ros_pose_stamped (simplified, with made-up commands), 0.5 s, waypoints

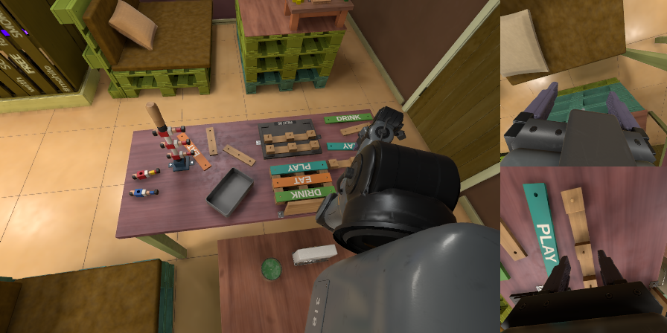R -75 -669 67, 0 0 -100, -46 89 0, 52. L 609 250 111, 0 0 -100, 0 -100 0, 94. Base. Head -71 60. Camera 182 -63 829, 16 -47 -87, -94 -33 0
right_pose: {position: {x: -0.0747, y: -0.6691, z: 0.0673}, orientation: {x: -0.235, y: 0.972, z: -0.001, w: 0.000}}
right_gripper: {position: 0.0523}
left_pose: {position: {x: 0.6086, y: 0.2504, z: 0.1106}, orientation: {x: 1.000, y: 0.000, z: 0.000, w: 0.000}}
left_gripper: {position: 0.0940}
base: {forward: 0.0000, left: 0.0000, turn_left: 0.000}
head: {pan: -1.235, tilt: 1.054}

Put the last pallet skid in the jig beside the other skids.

right_pose: {position: {x: -0.0749, y: -0.6683, z: 0.0237}, orientation: {x: -0.235, y: 0.972, z: -0.001, w: 0.000}}
right_gripper: {position: 0.0143}
base: {forward: 0.0001, left: -0.0001, turn_left: 0.000}
